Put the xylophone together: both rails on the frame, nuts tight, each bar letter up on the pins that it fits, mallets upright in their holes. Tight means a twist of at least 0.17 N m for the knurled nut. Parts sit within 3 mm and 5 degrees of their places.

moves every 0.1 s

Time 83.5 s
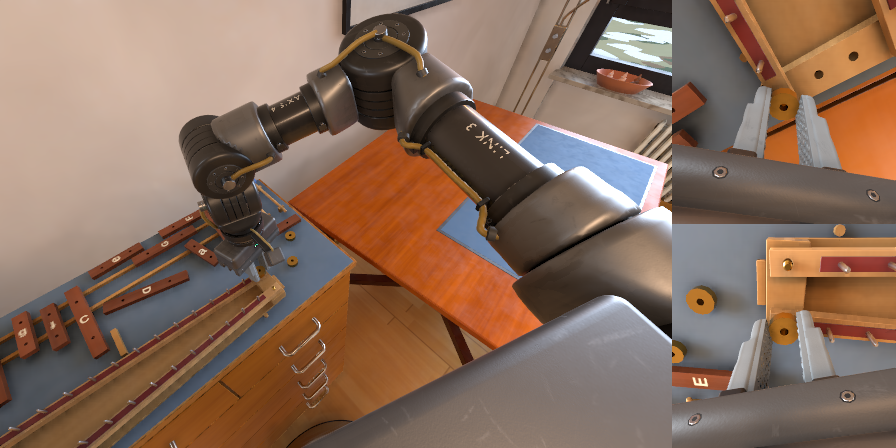C549 R460635325500600500440500420022e515542340 L369635247500600500489500401023e343549196

R500500500500539501500 L500500500500539500500
hold
R500500500500503500500
hold
hold
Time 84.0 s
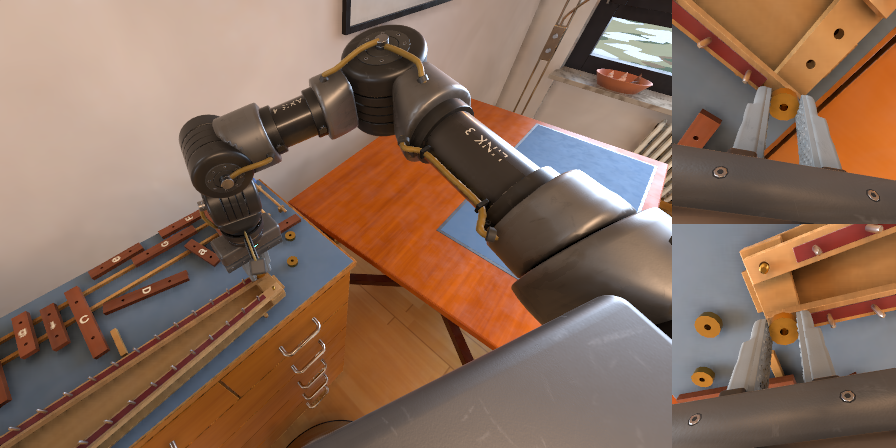C549 R460635325500600500423500436022e515545341 L369635248500600500466500406023e343549196

hold
hold
L500500501
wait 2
R500500500500477500515e500491499 L500501500500477500514
R500500500500454500509 L500501500500454500509
R501500501500442500500 L500501500500443500500e500497501
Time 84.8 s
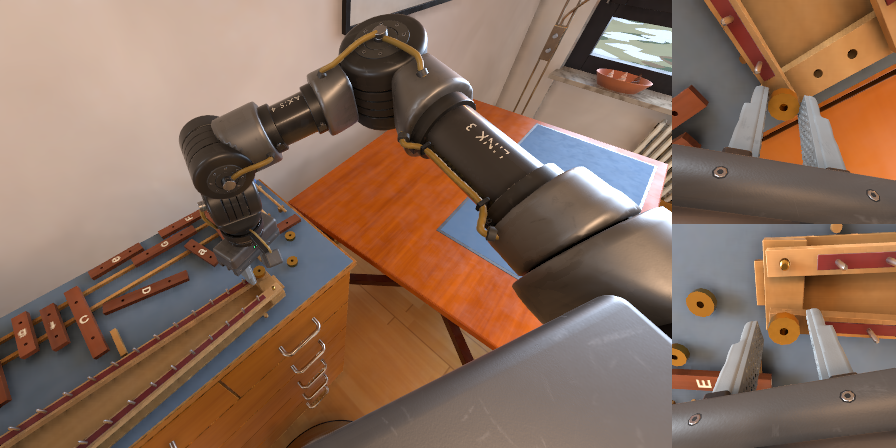C549 R460635325500600500455500411037e515542340 L369635248500600500506500400032e343549196

R500500500500441500500 L500500500500442500500
R500499500500441500500 L500499501500441500500
R500499500500442500500e496487495 L500500500500441500500
R501500500501442500500 L500500500501441500500
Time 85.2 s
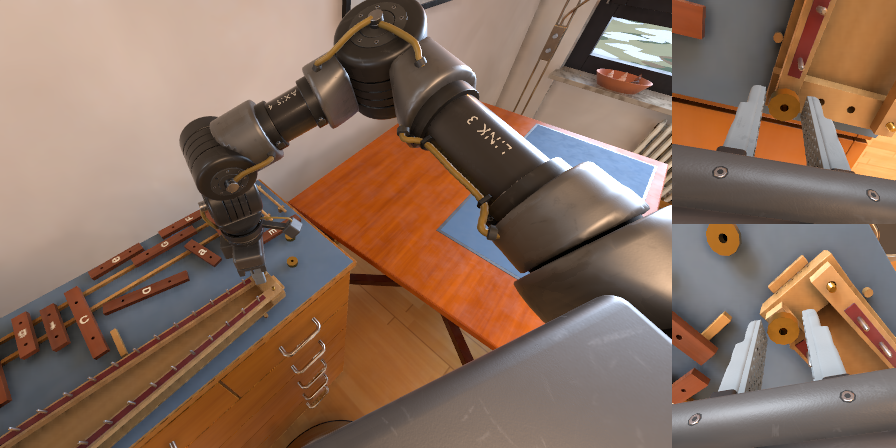C549 R460635325500600500535500406031e514538339 L369635248500600500578500437032e343549196

R500500500501442500500 L500500499501442500500
R500500500500442500500e495486494 L500500499500442500500e500497500
R500499500500441500500 L500500500500442500500
R501500500500442500500 L501499501500442500500
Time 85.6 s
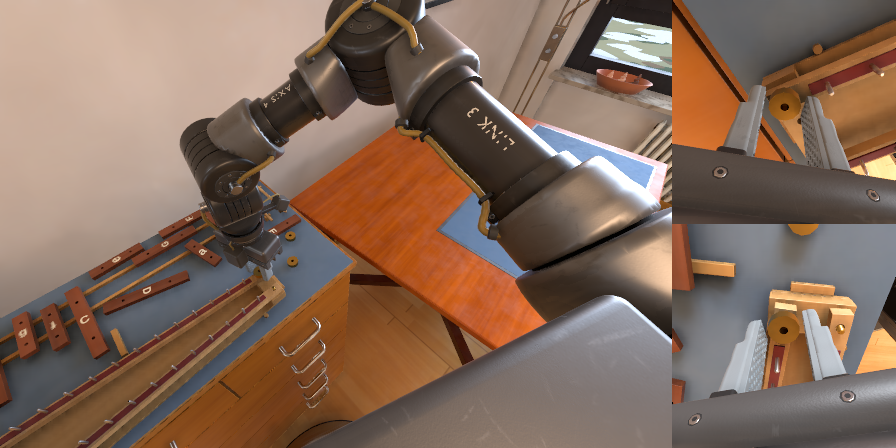C549 R460635325499600500593501463031e512532336 L369635248500600500599500515032e343549196

R501500500500442500500 L501499500500441499500
R501500500501442500500e494485491 L500500500500441499500
R500499500501441500500 L500500500500441500500e500499501
R500499500500441500500e496491494 L500500500500442500500
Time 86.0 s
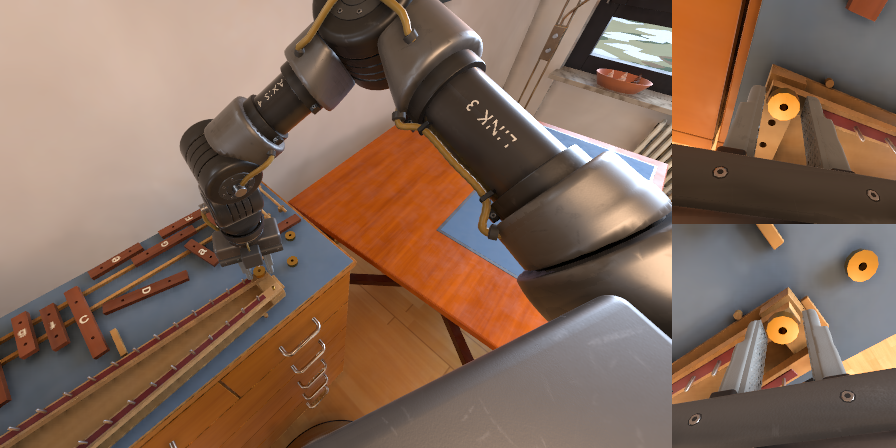C549 R461635325500600501590500543031e510526333 L369635248500600500556500583032e344549196

R500499500500441500500e499497498 L500499500500442500500
R500500501500442500500e501501501 L501500500500442500500
R500500500500442500500 L501500501500442500500
R500500500500441500500e499501500 L501500500500441500500
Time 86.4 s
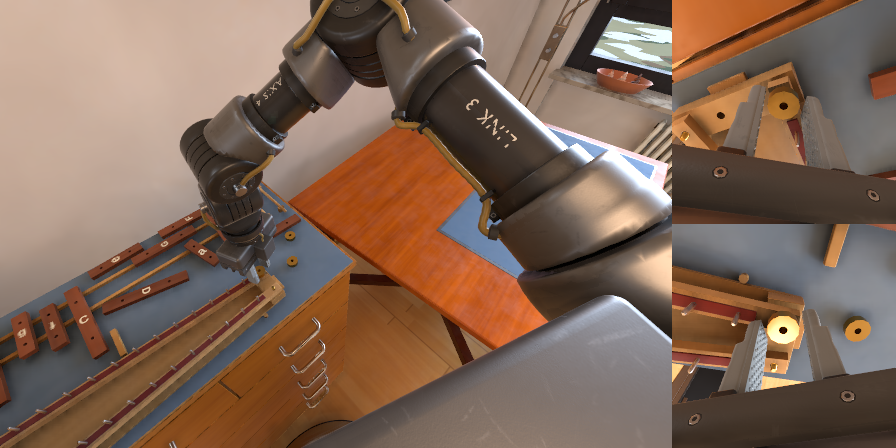C549 R460635325500600500528500596031e509526332 L369635248500600500476500597032e343549196

R500500499501442500500e500500500 L500500499500442500500
R501500500500442500500e501501501 L500500499500442500500
R501500500500442500500e500500500 L500500500500442499500
R500500501500441500500e501501501 L500499501501441499500
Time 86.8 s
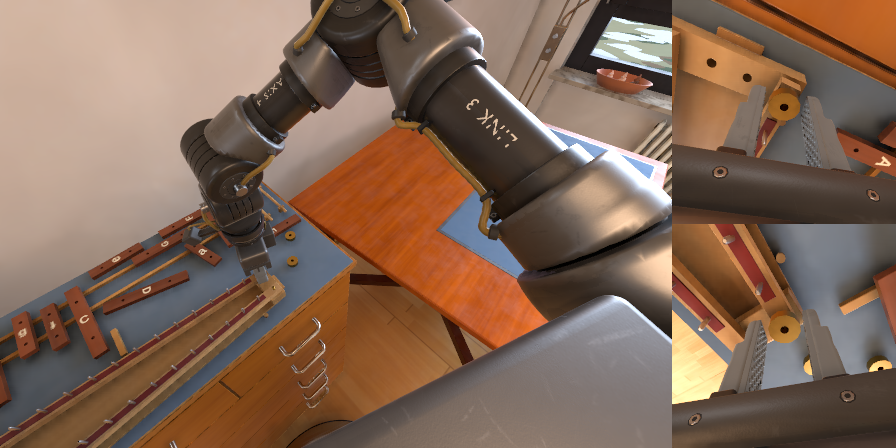C549 R461635325500600500449500586031e509526332 L369635248500600500412500548032e343549196

R500500500500441500500e500500500 L500500500500441500500
R500499500500442500500e501501501 L501500500500441500500
R500500500501450500469e500500500 L501500500500449500469
R500500500500488500500 L500500500500488500500
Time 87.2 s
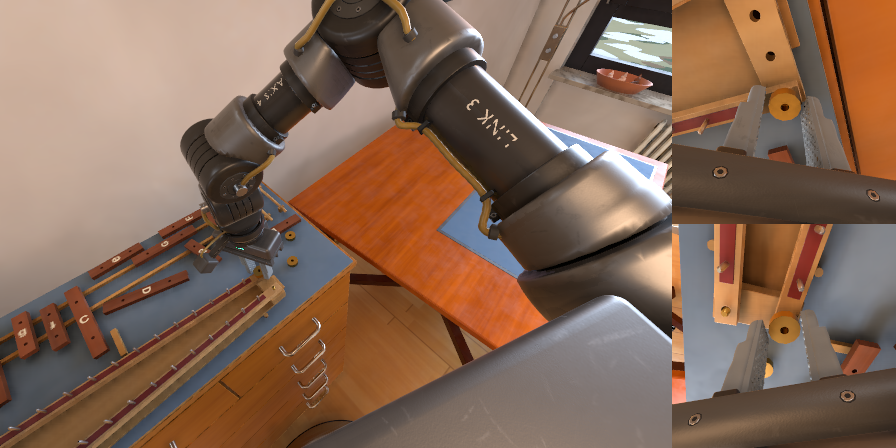C549 R460635325499600501405499530024e509526333 L369635248500600500403500477032e343549196

R500500500500529500500 L500499500500530500500e500498499
R500500500500553500500 L500500500500554500500
R501500499500558500500 L501500500500558500500
R501500499499559500500 L500500500500558500500
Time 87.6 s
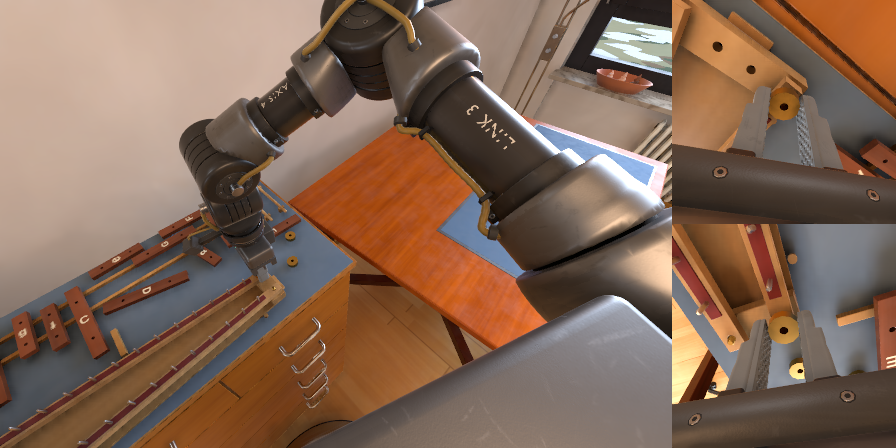C549 R461635325500600501447499585023e511530335 L369635248500600500412500547024e343549196

R500500500499559500500 L500500500500559500500e500499499
R500500500500559500500 L500500500500559501500
R500500500500559501500 L500500500500559501500
R500500500500558501500 L500500500500558501500
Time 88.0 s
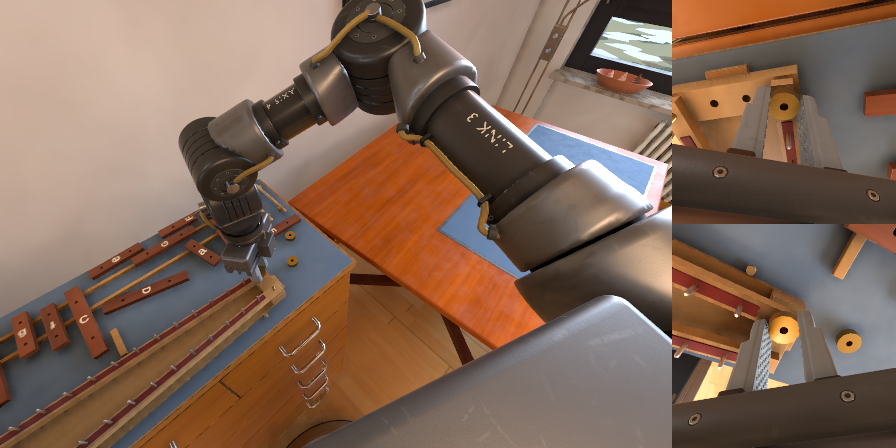C549 R461635325500600501528499596023e513536338 L369635248500600500475500597024e343549196

R500500500500558500500e504511504 L500500500500559501500e499498501
R500500500499558500500 L500500500500558501500
R500500500499558501500 L500500500500558500500
R500500500500559501500e502505502 L500500500500559500500
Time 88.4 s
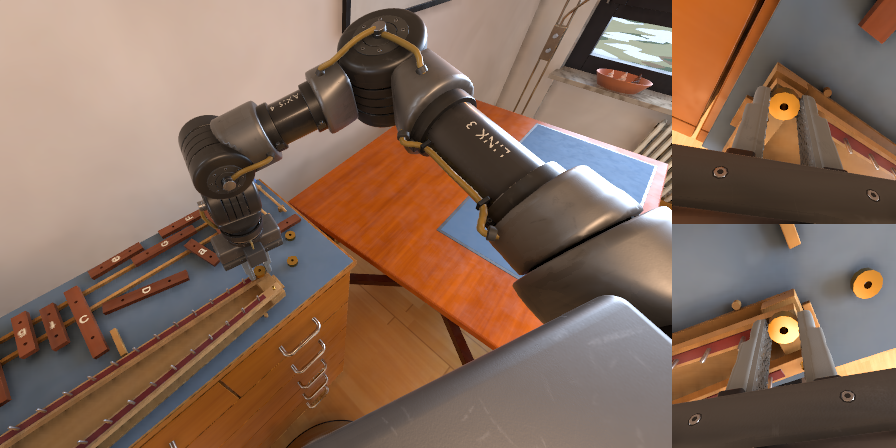C549 R460635325500600500590500545023e514541340 L369635248500600500555500584024e343549196

R500500500500559501500e500499500 L500500500500559500500
R500500500500558501500 L500500500500558501500
R501500500500559501500e501498500 L500500500500559501500
R501500500500558501500 L501500500500558500500
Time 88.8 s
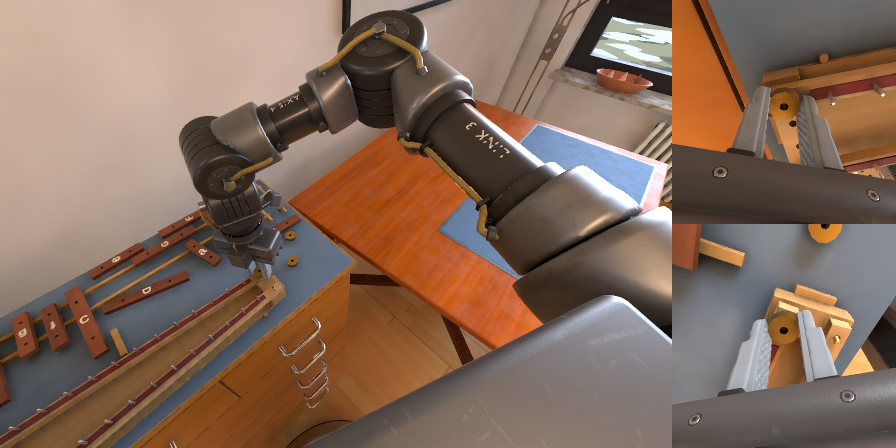C549 R460635325500600500593500464023e515541340 L369635248500600501599500516024e343549196

R501500500500559500500e500497500 L501500500500559500500e501498501
R500500501500558500500e500499500 L500500500500558501500
R500500501500556501500e500500500 L500500500500556501500
R500500500500484500500e500500500 L501500500500483500500
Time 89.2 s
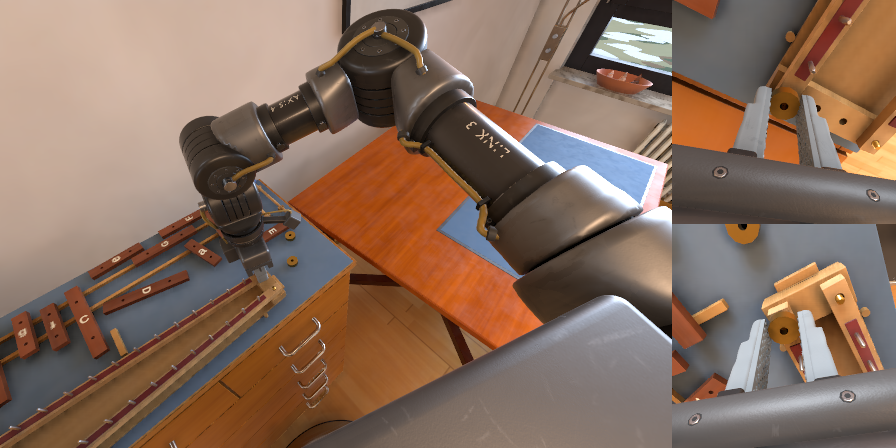C549 R461635325500600501545501411023e514541340 L369635248500600501584501446023e343549196

hold
hold
hold
hold
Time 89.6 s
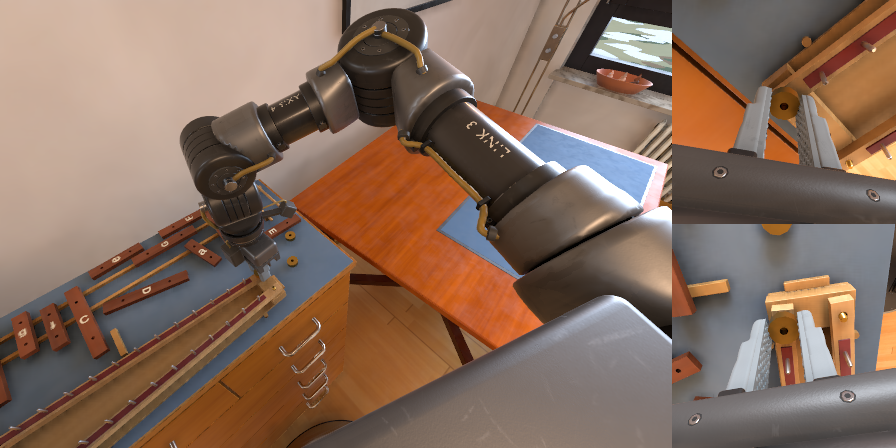C549 R461635325500600501574501433023e515541340 L369635248500600500598501479022e343549196

L500500500500519500500
L500500500500538500500
L500500500500548500500
L500500500500546500500
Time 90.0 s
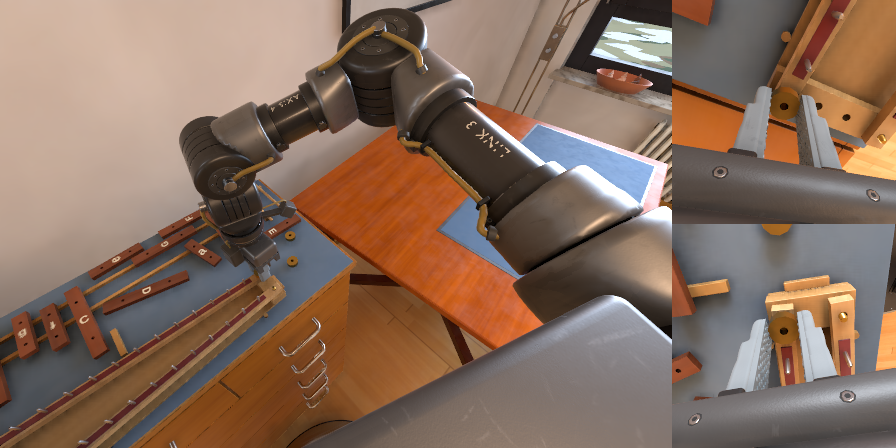C549 R460635325500600501574501433023e514541340 L369635248500600501576500435022e343549196

L501500500500537500500
R500500500500500500500 L500500500500486500500
hold
hold
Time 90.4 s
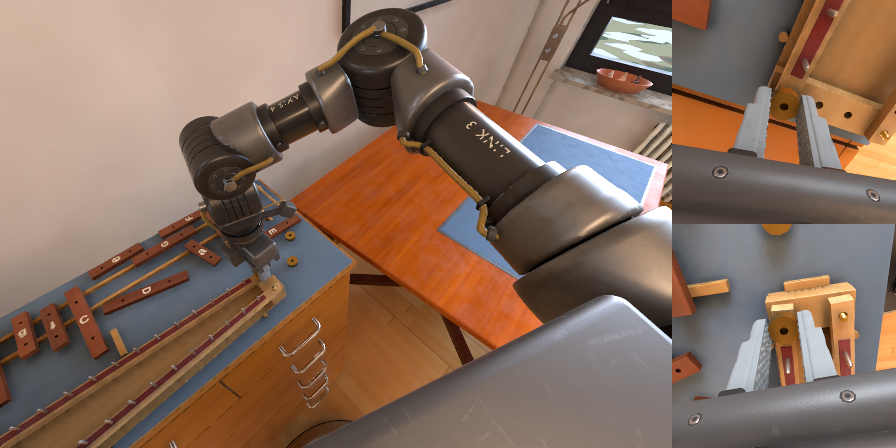C549 R460635325500600501574501433023e514541340 L369635248500600500578500438022e343550196

hold
hold
R500500500500500500515 L500500500500499500514
R500500500500500500510 L500500500500499500511
hold
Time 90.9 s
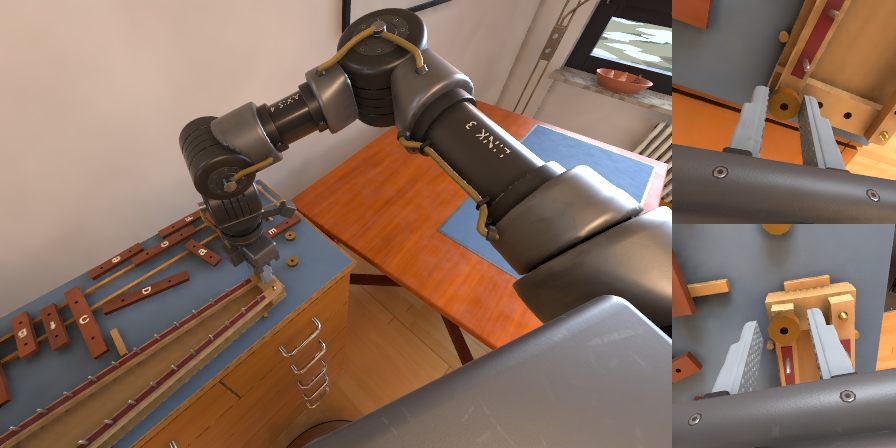C549 R460635325500600501574501433033e514541340 L369635248500600500579500438034e343550196

hold
hold
hold
R501496500 L501496500
R501488500 L501488500
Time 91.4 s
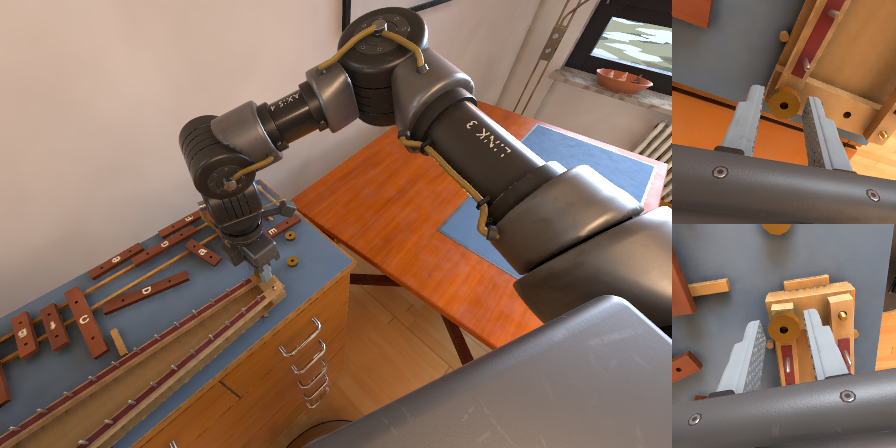C549 R461634325500600501574501433033e515541340 L369634248500600500579500438033e343550196

R508478503 L508482506500497500500
R524470507e524467504 L522483519500490500500e500479532
R542471512e540465508 L537489532500483500500e502470559
R558484518e554478514 L548494542500478500500e508470577
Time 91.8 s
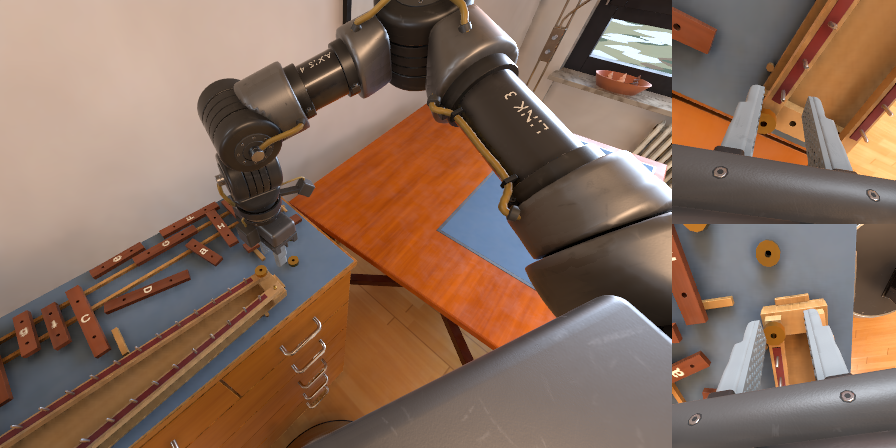C549 R472623329500600501574501433033e524530342 L379629257500600501588501452033e344543208

R567496521e564492517 L555498546500476500500
R570500522e568497514 L556499548500474500500
R567500520499500499500e566499509 L555500547500474499504
R562500518e562500504 L554500545500475499500
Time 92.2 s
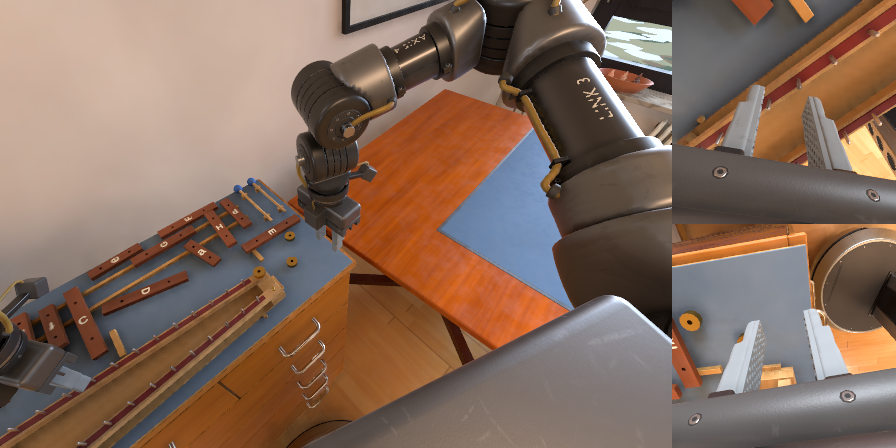C549 R499623337500600500574500433033e550528346 L401628275499600500599501486035e352534243

R553500515e555501501 L554500545501475499500
R537500510e539501499 L555500546501474499497
R522500506e521499498 L555500547500474499500
R509500503e509499499 L554500547500475500500
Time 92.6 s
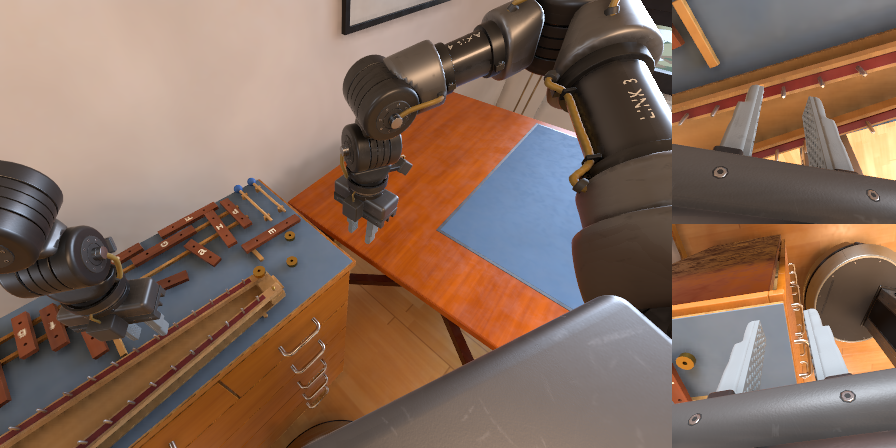C549 R513623341500600500574500433033e567528347 L423628295500600500597500522034e371532270

L553500547501475500500
L554500546501474500500
L554500546501475499500
L554499546501475499504
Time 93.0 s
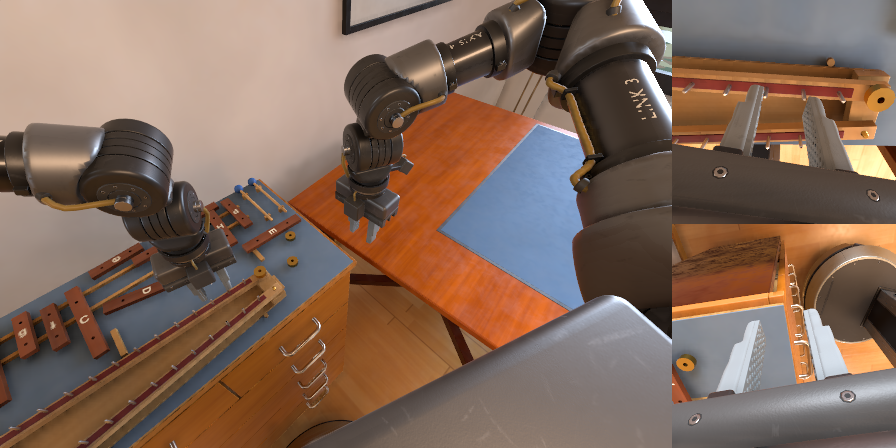C549 R513623341500600500574500433033e568528347 L446628314500600500584500555034e393534288

L553500546500475500500
L554500547500475500500
L551503544501476500500
L544508539501478500500e558512514
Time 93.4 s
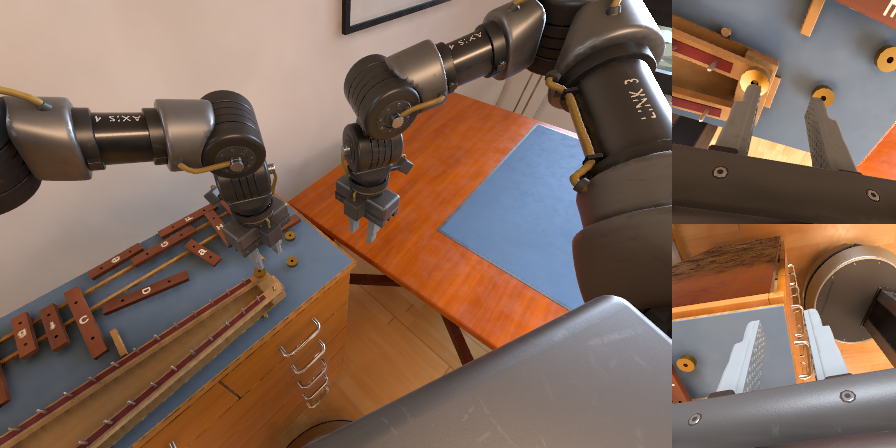C549 R513623341500600500574500433033e568528346 L467629332500600499559501580038e418539298

L532514528501484500500
L515518515
L503516505501498500503
L497510501
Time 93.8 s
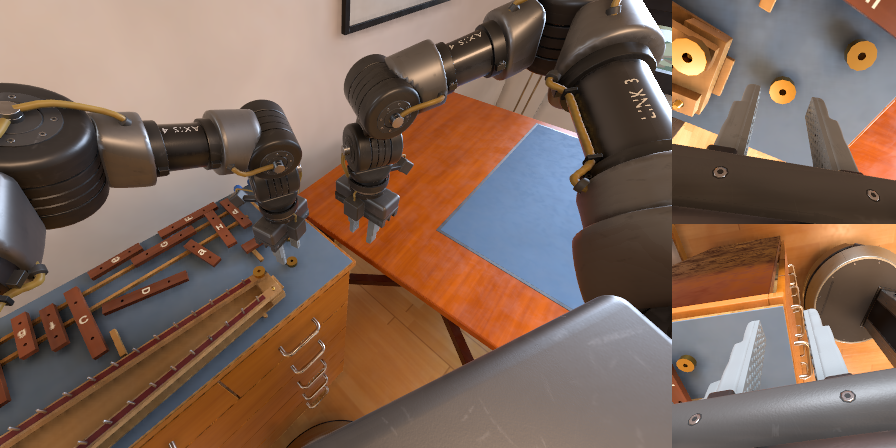C549 R513623341500600500574500433033e568528347 L474636338500600499551501586041e431544300

L498503500501500500497
hold
hold
L500499500
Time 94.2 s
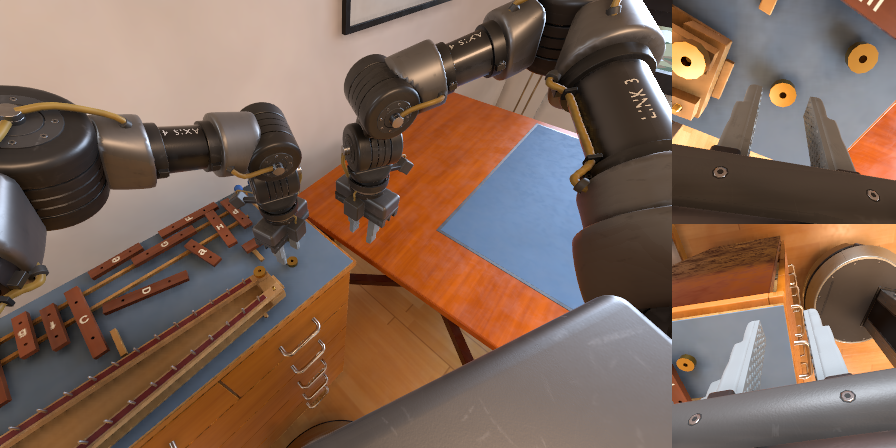C549 R513623341500600500574500433033e568528347 L474636338500600500551500586036e430545300

hold
hold
hold
hold
hold
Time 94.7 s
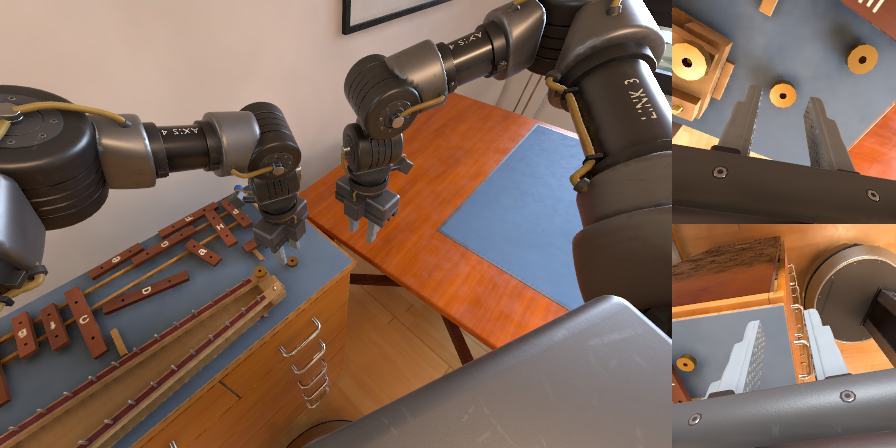C549 R513623341500600500574500433033e568528347 L474636338500600500551500586036e431545300

L503507499500501500500
L505514498
L505519497500501499500
L503517498500501499500
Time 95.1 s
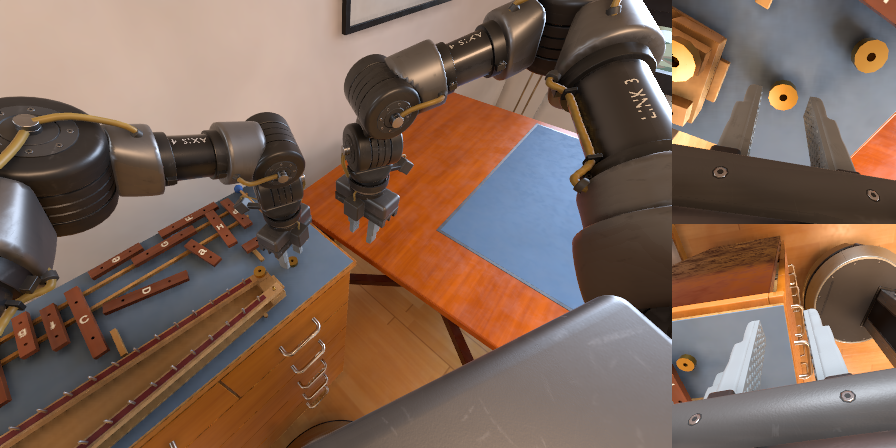C549 R513623341500600500574500433033e568528347 L475640337500600500552500586036e432548301

L500511499
L500504500500500500464
hold
hold
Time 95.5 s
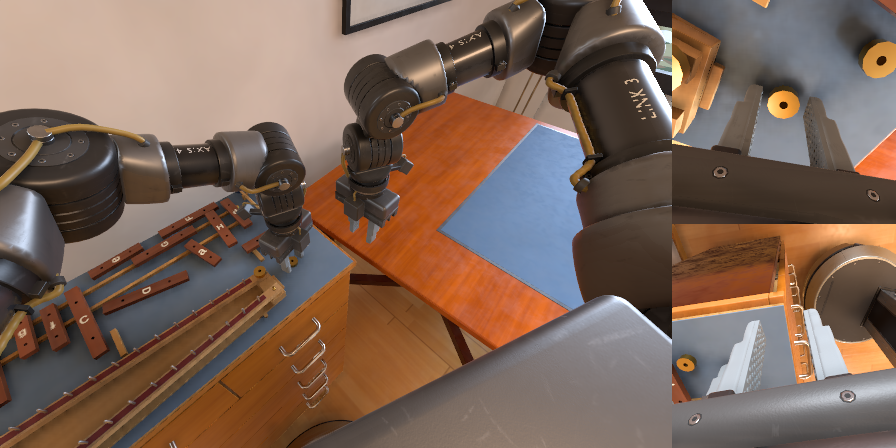C549 R513623341500600500574500433033e568528347 L475643337500600500552500585029e432550301

hold
hold
hold
L499499500
L499491500
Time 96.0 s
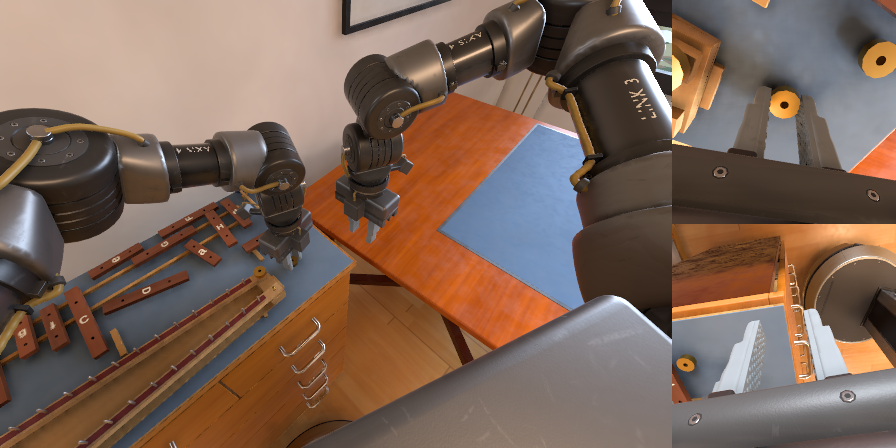C549 R513623341500600500574500433033e568528347 L475643337500600500552500585023e432550301

L498481498
L490466494
R499499500500499500500 L479457487e473462492
R496496500500496500500 L461463478e457460487
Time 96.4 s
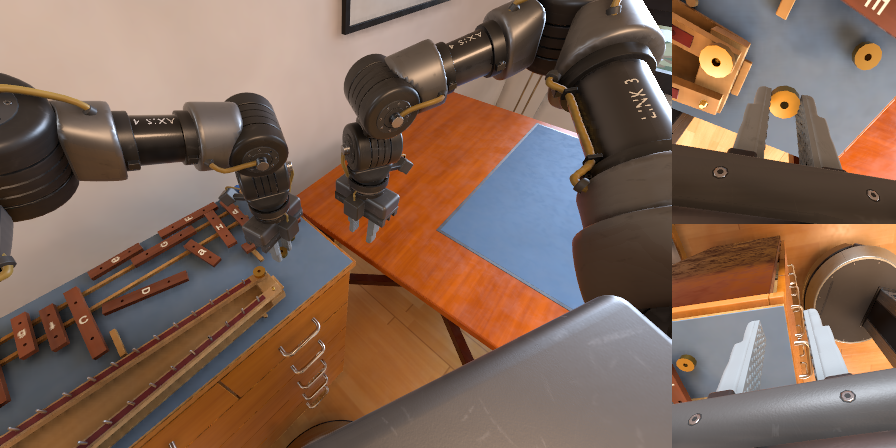C549 R513623341500600500575500433033e568528346 L469629334500600501552499585023e425541299

R491494502500491500500 L447477469e443471482
R480495506500480500500 L441490466e437485479
R468498510500467500504 L444496468e443492478
R458500514500455500500 L458499476
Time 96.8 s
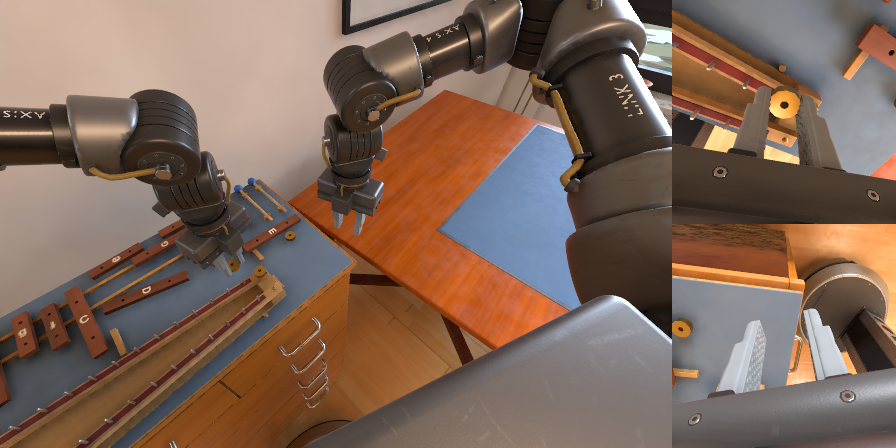C549 R504621345500600500593500463033e562526347 L448625321501600501552499585023e402532291

R453501516500448500500 L473500485
R451500516500445501500e451496495 L488500492
R452500516500444501503e450493491
R458502514501444501500 L500500499
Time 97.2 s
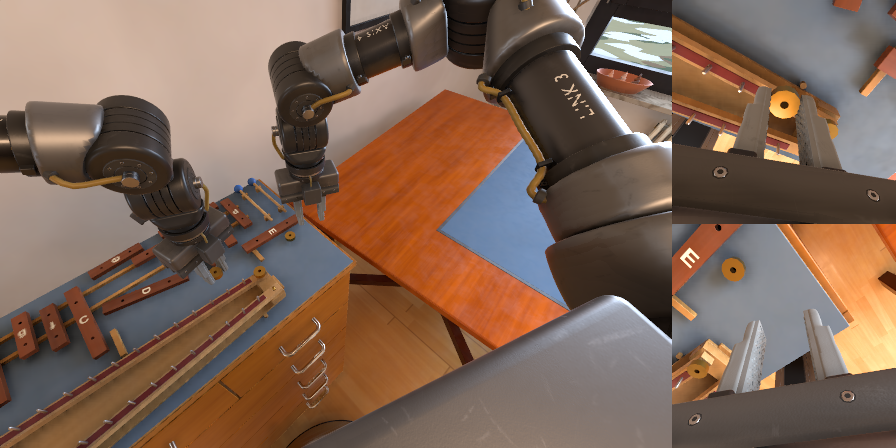C549 R484622351500600499592500539034e541525345 L443625318500600500552500585023e395532288

R465507511501447501500
R470520510500462501500
R474531509500479501500
R483533506
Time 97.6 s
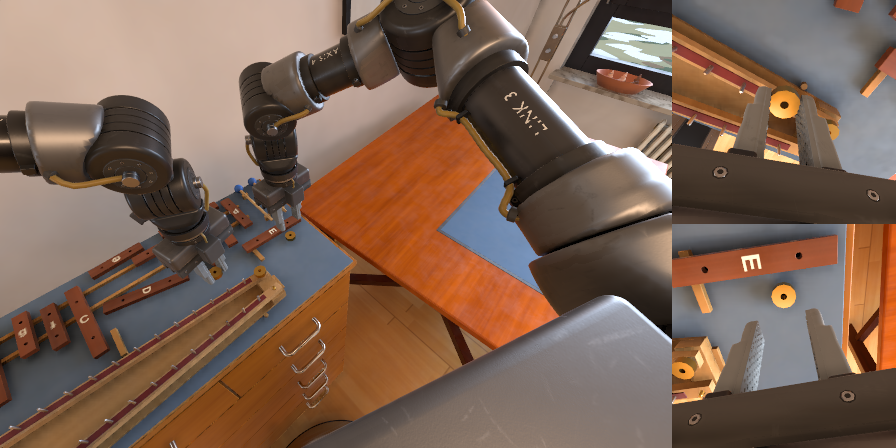C549 R472630355500600499565501576036e527530342 L443625318500600500552500585023e395532288

R493525503501498500500
R499514501
hold
hold
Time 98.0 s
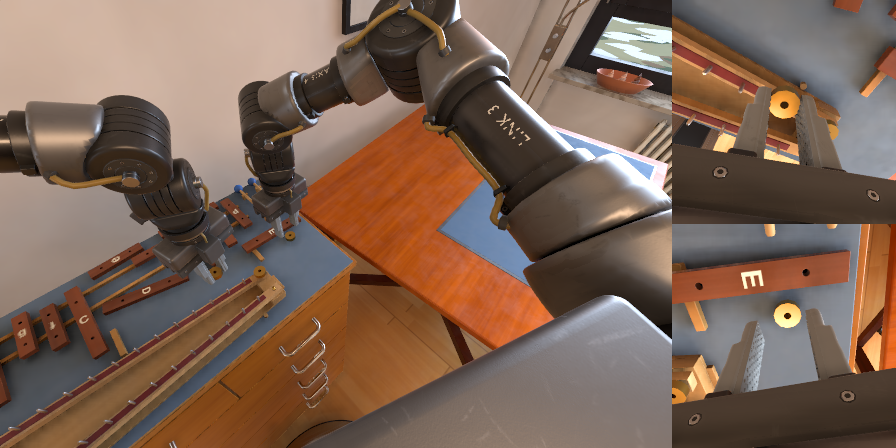C549 R471636355500600500564500577036e524535343 L443625318500600500552500585023e395532288

hold
hold
R502507500500499500500 L498497498500498500500
R503515500500498500500 L495494495500493500500
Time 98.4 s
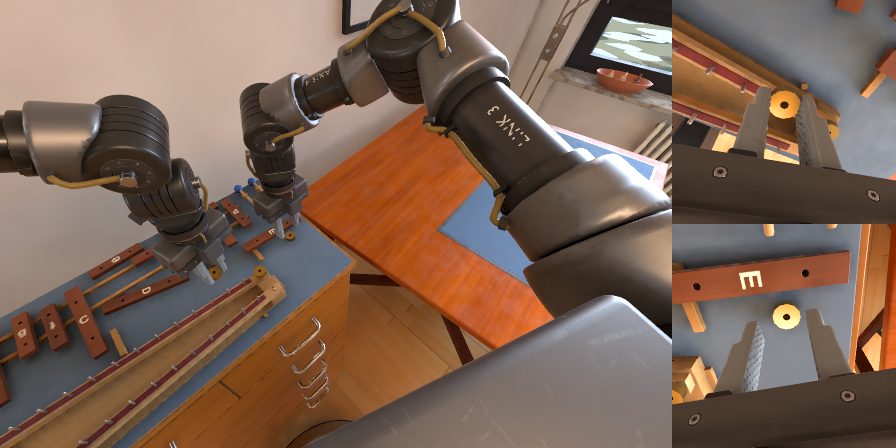C549 R472637355500600500564500577036e524535343 L442624318500600500550500586023e395532288

R503519499500498500500 L488495488500483500500
R501517499 L481498480500472500500e479498487
R500511500 L473500472500461500500e473491480
R500504499501500500464 L467500467500454500500e468492475
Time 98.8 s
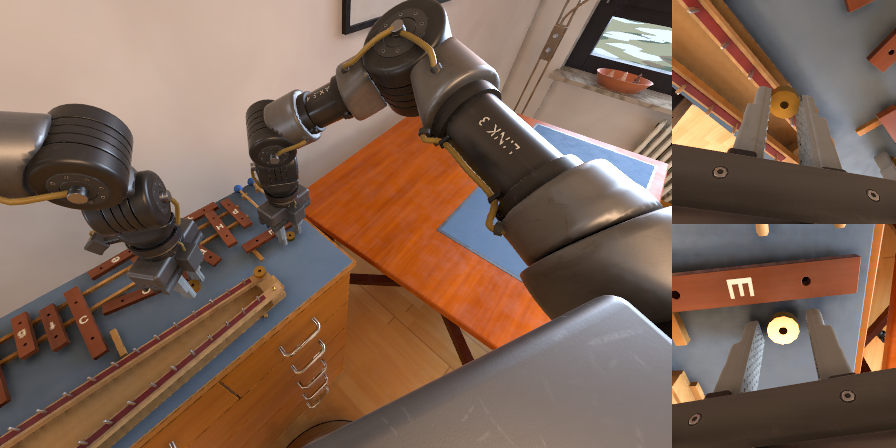C549 R472643355500600500563500578036e524540343 L433623309500600501509499600023e387530282

R500500499 L465499463499451500500e462498471
R500498499 L465499463499449500500e462502469
R500492500 L465500463499448500500e464503467
R502483499 L464500464499448500500e466502464
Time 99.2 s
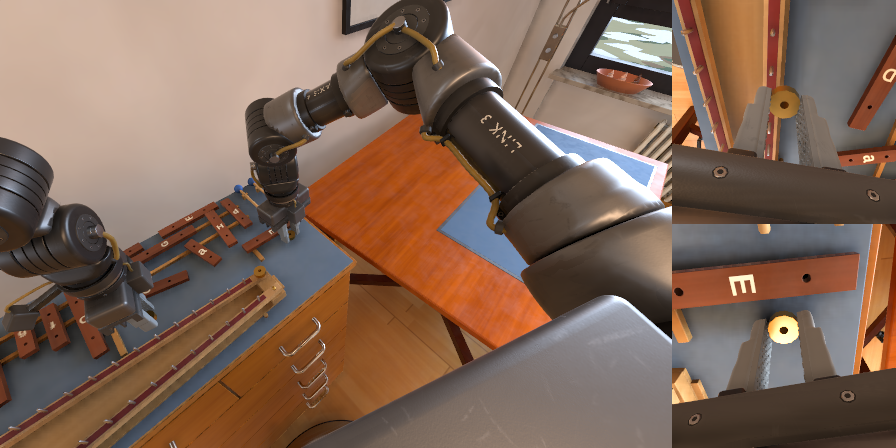C549 R472641355500600500563500578023e524539343 L419623294500600500440500580023e372530270

R507469494 L465500464500449500500e467501461
R513460489500497500500 L466500464500450500500
R517466486500483500500e518467497 L470499467500454500500
R518479485499466500500e514472496 L474500472499460500500
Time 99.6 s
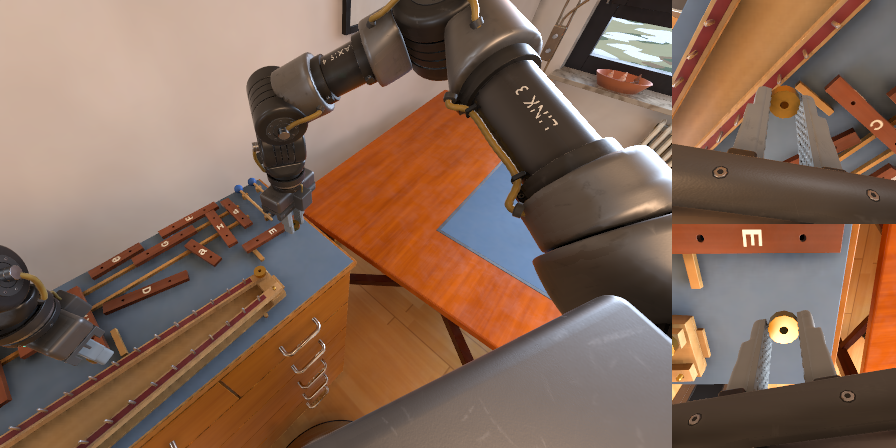C549 R477628351499600501550499587023e530528343 L406623280500600501403500525023e359531253

R519490485499455499500e514479497 L481503480499471500500
R520495485500450499500e517490501 L488506488499481500500
R523498482500449500500 L494510494500491501500
R527499479499448500500 L497512497
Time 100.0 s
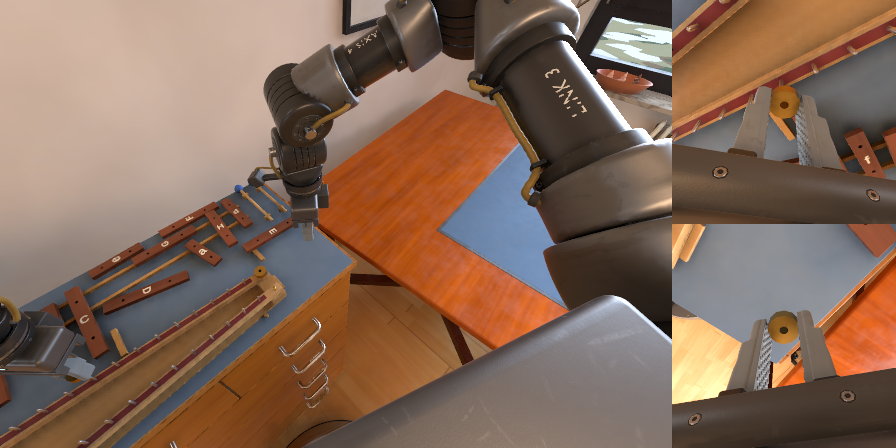C549 R486626344500600501481499598023e537522342 L401626275500600500400500501023e354533246

R529499477499449500500e524497504 L500508498
R529499476500449500500e524499504 L500503499500500500500
R529500475500448500500
R529500476500448499500
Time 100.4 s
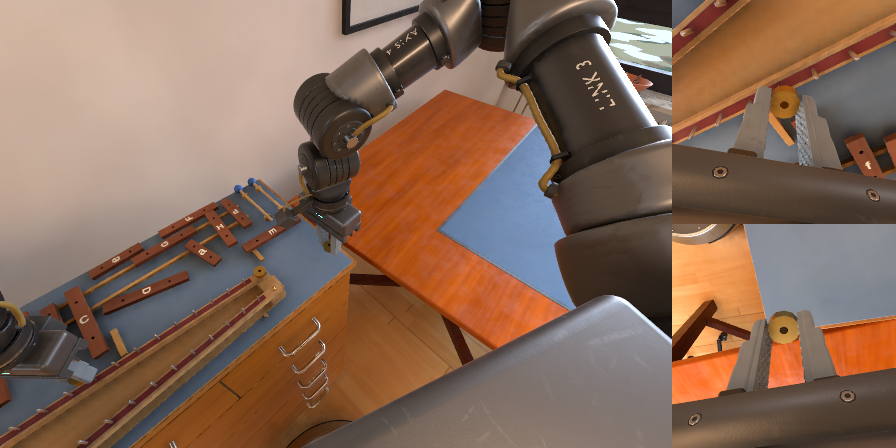C549 R498626334499600500420499560023e546520344 L401628275500600500400500501023e354535246

R529500476500448499500e519499502
R528500477500450499500e521505504
R524500480500455500500e516505502
R519501484500463500500
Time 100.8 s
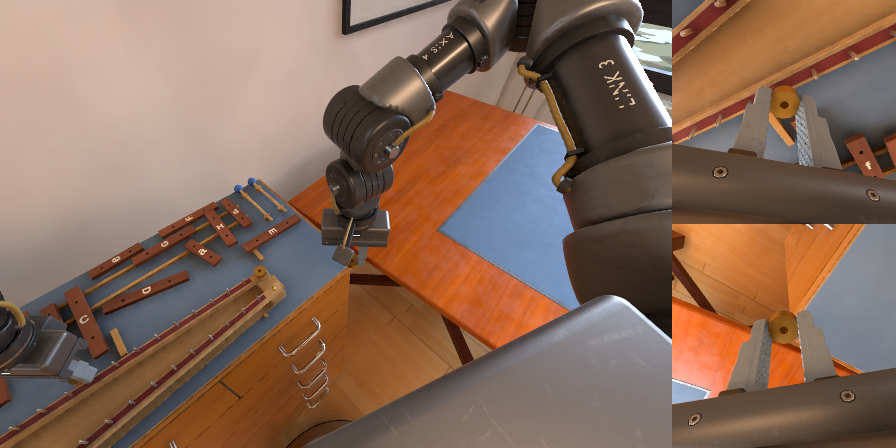C549 R508626325499600501400499497023e554520344 L401628275500600500400500501023e354535246

R512504490500477499500
R507507494499489499500
hold
R501502499
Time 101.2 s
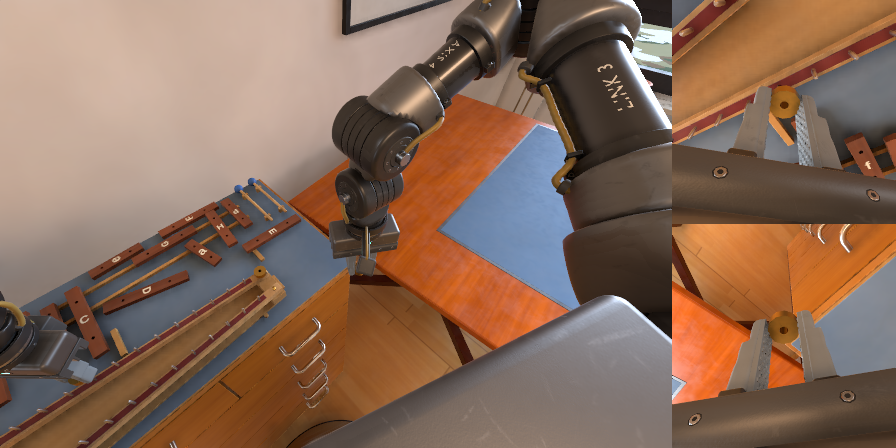C549 R511628323500600500402500482023e556522345 L401628275500600500400500501023e354535246

R500500500
hold
hold
B500500504
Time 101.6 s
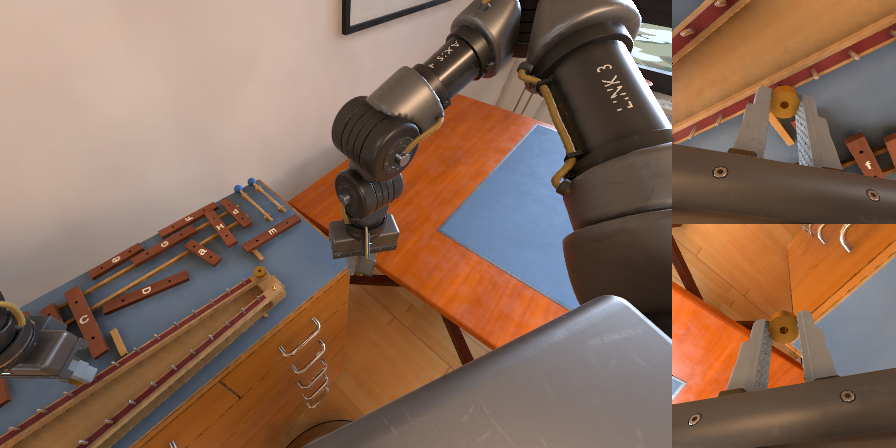C549 R511628323500600500402500482023e555522345 L401628275499600500400499501023e354535246

B500500516
B500500532
B500500548
R497499499 L498500498 B500500559
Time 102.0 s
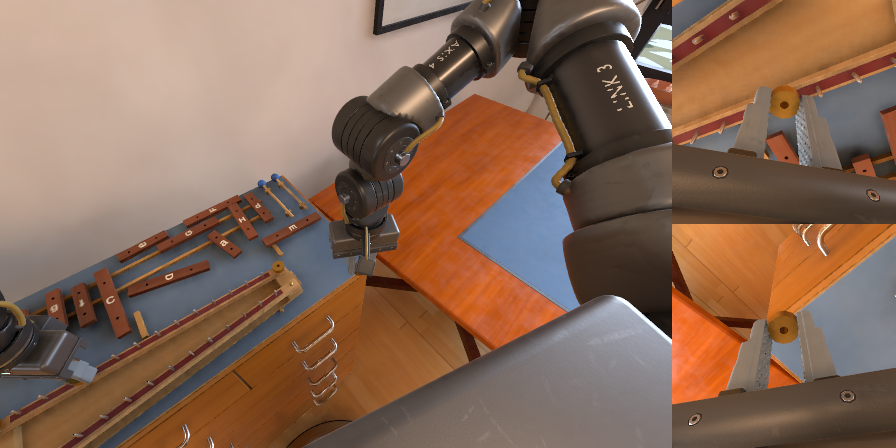C549 R511628323500600500402500482023e558522344 L400628275499600500400499501023e354535249

L498500498 B500500567
B500500569
B500500565
L501499500500499500500 B500500558
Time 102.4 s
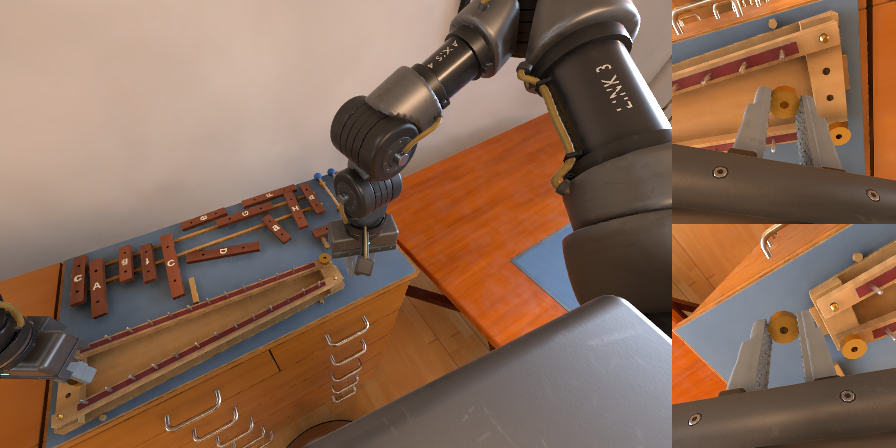C549 R511628323500600500402500482023e558522344 L401628275500600500400500501023e355535249

B500500547
L501499500500500500500 B500500532
R502500500 L502500501 B500500515
hold
